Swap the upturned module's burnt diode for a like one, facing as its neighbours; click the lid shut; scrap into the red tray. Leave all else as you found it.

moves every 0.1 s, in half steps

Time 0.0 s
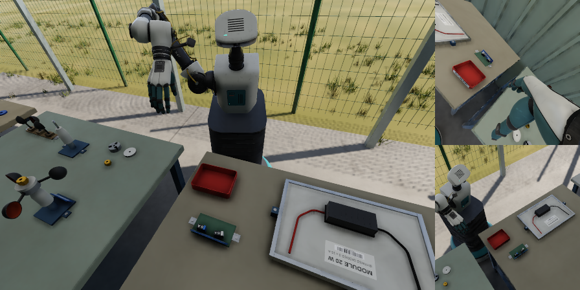C543 R449595412500600500490500400096t515488623i521606624m504606625r487607622l472604602e425549511

R502496502
R502492502
R504482504e496488502
R504468506498500500500e496470506
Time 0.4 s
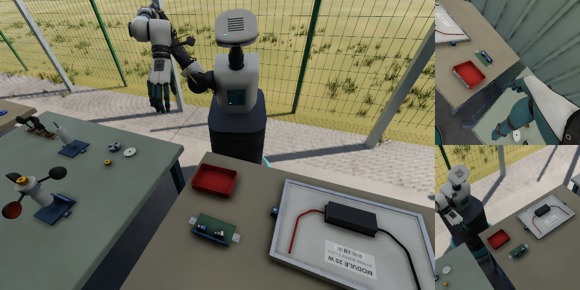C543 R450593412500600500490500400096t515488623i521606624m504606625r487607622l472604602e425549511

R504452506e496450508
R502444506e498442504
R502438504e504438504
R502442502e504440504
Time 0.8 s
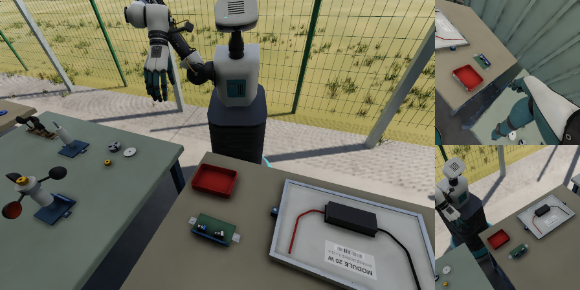C543 R450582413500600499490499400096t515488623i521606624m504606625r487607622l472604602e426538513

R504448500e502442502
R504456500e496446500
R502454500498500500500e496446502
R502452502e496446502
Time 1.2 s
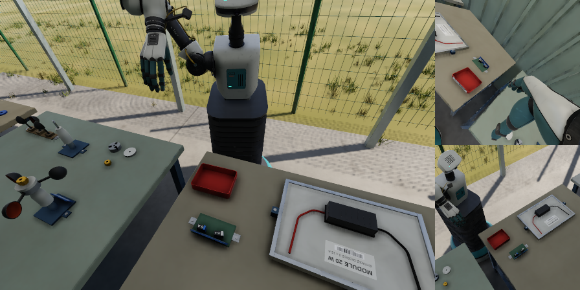C543 R450575413500600499490499400096t515488623i521606624m504606625r487607622l472604602e427526513

R502450502e496446502
R502450504e496448502
R502446506498500500500e496450508
R502440512496500500500e497454516
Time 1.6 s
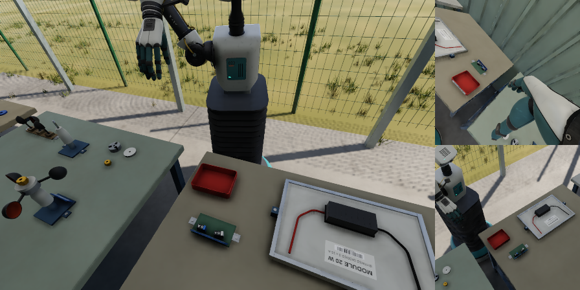C543 R449564413500600498490498400096t515488623i521606624m504606625r487607622l472604602e427515514

R505436516496500500500e497456520
R505434518494500502500e497458524
R505434516494500502500e497458524
R505438516e495458522
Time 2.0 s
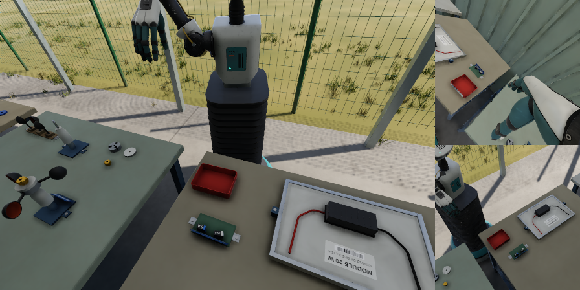C543 R450552416500600494490494401096t515488623i521606624m504606625r487607622l472604602e428506518

R504440514496500500500e493458520
R504446512496500500500e491458516
R504460508e488466512
R504478504e490482506
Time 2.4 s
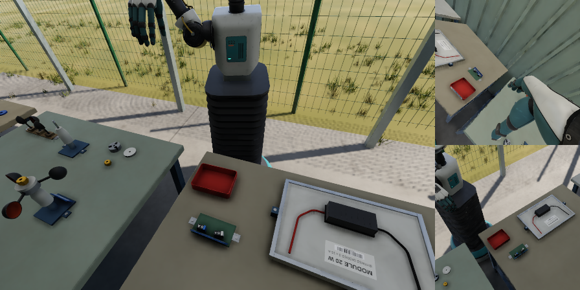C543 R450543419500600492490492401096t515488623i521606624m504606625r487607622l472604602e428497522

hold
hold
hold
hold
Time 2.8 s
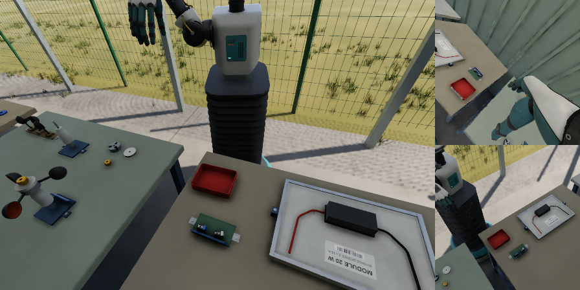C543 R450543418500600493490493401096t515488623i521606624m504606625r487607622l472604602e428497522

hold
hold
R506496498498500498500
R512498496498502490500
R520498491497504480500
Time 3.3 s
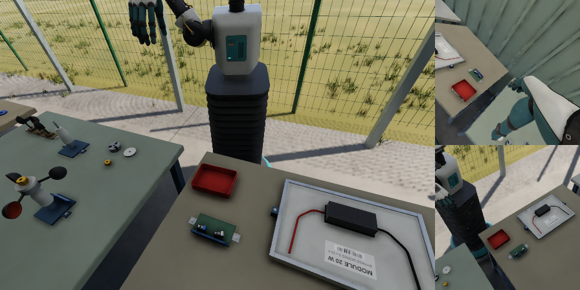C543 R451543418502600492490492401096t515488623i521606624m504606625r487607622l472604602e427497522

R528498489497508470500
R535496485497510460500
R543494482498512450500
R549490478500516438500
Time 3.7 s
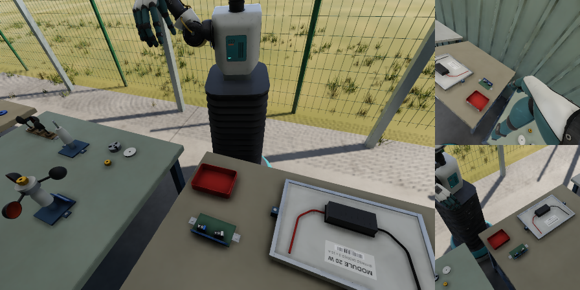C543 R458542416526596489482494402096t515488623i521606624m504606625r487607622l472604602e422500520

R551484474501520428500
R549476472503522418500
R545468470509526412500
R537462469515528403500
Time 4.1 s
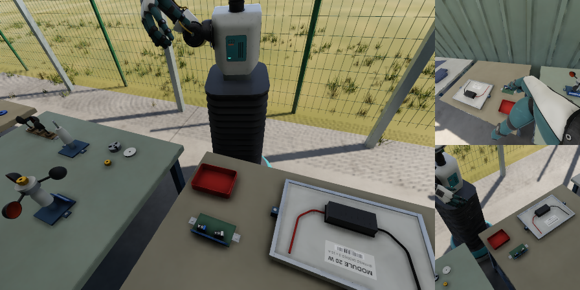C543 R469537410574566484467514407096t515488623i521606624m504606625r487607622l472604602e413507515

R525456465520532397500
R511454462526534389500
R493454458534536385500
R474460453540536379500
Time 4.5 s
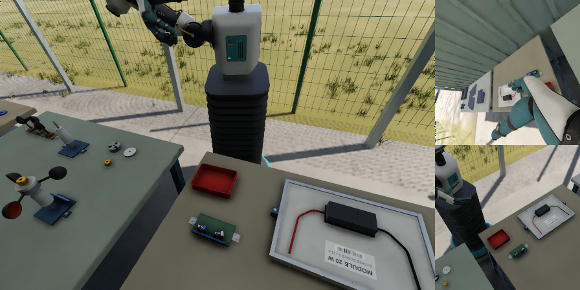C543 R471526402595504470473555421096t515488623i521606624m504606625r487607622l472604602e402519509

R454470448546536374500
R440486444554534370500
R426506443560532370500
R418530443564530372500
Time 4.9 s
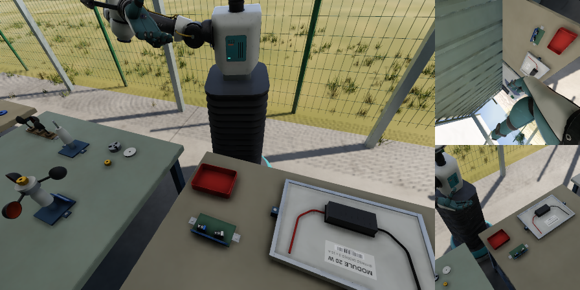C543 R456523390563449441522584450096t515488623i521606624m504606625r487607622l472604602e392537504

R416556445568528372500
R418580447572526369500
R426600455574524373500
R439618464574522377500
